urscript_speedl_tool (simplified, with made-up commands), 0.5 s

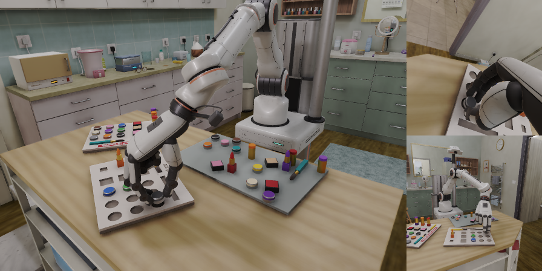R -120 375 526, 0 100 2, -96 1 -28, 21, tips 21 45 176, 34 88 178, 9 86 177, -14 61 79, -31 59 72. Base. Camera 421, -1 40 91, 100 3 0

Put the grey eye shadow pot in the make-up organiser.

speedl(in_tool([0.002, 0.002, 0.002, 0.00, 0.00, 0.00]), a=5)
rq_move(244)
set_thumb([0.000, 0.000, 0.000])
set_index([0.000, 0.000, 0.000])
set_middle([0.000, 0.000, 0.000])
set_ring([0.000, 0.000, 0.000])
set_little([0.000, 0.000, 0.000])
set_base([0.000, 0.000, 0.000])
